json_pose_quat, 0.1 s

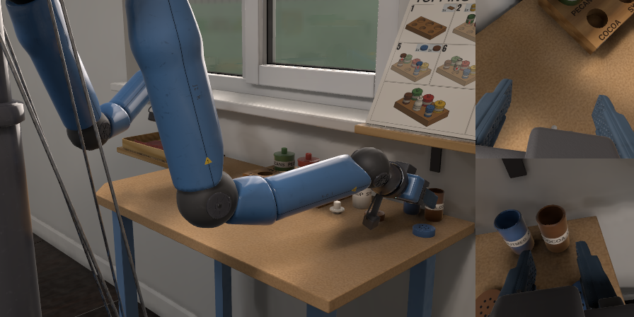R 644 -331 65, 88 0 -47, 0 -100 0, 45. L 580 279 122, 36 -50 -79, -82 -58 0, 88. Base. Camera -406 -889 447, 66 70 -25, 73 -69 -1
{"right": {"position": [0.644, -0.331, 0.065], "rotation": [0.001, -0.858, -0.001, -0.513], "gripper": 0.045}, "left": {"position": [0.580, 0.279, 0.122], "rotation": [0.148, 0.839, -0.435, 0.290], "gripper": 0.088}, "base": [0.000, 0.000, 0.000]}

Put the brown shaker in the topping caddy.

{"right": {"position": [0.651, -0.332, 0.064]}}
